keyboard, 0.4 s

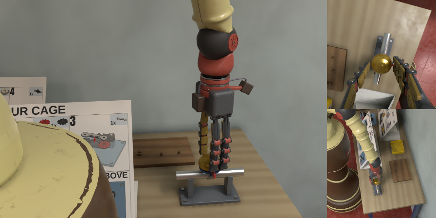R 106 390 613, 0 100 0, 34 1 -94, 63. Camera 516, -1 40 92, 100 2 0

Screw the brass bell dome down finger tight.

> s1 q5 x12
